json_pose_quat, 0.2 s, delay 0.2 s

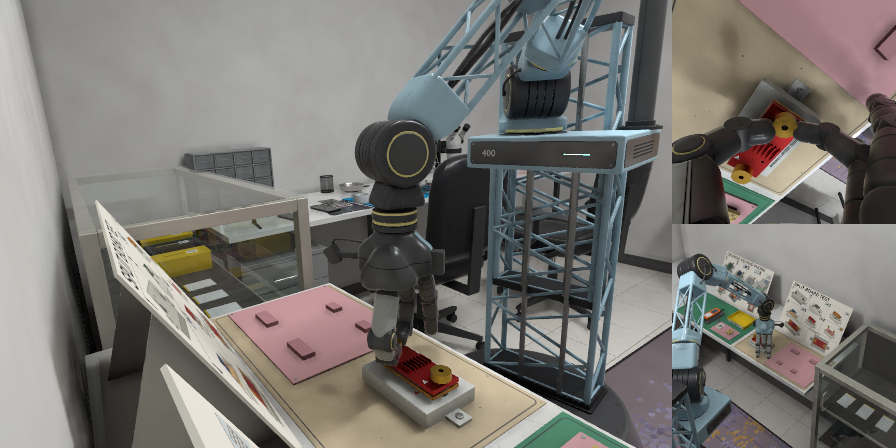R 765 130 37, 1 0 -100, -91 -41 -1, 16, tips 0 -21 157, 30 98 175, 0 19 159, -30 94 176. Camera 1173 480 357, -64 -73 -24, -74 67 -6
{"arm": {"position": [0.765, 0.130, 0.037], "rotation": [0.004, -0.840, 0.542, -0.005], "gripper": 0.016, "thumb": [0.000, -0.021, 0.157], "index": [0.030, 0.098, 0.175], "middle": [0.000, 0.019, 0.159], "ring": [-0.030, 0.094, 0.176]}}

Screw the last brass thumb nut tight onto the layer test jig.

{"arm": {"position": [0.769, 0.122, 0.039], "rotation": [0.004, -0.893, 0.449, -0.005], "gripper": 0.006, "thumb": [0.000, -0.022, 0.157], "middle": [0.000, 0.018, 0.160], "ring": [-0.030, 0.095, 0.177]}}
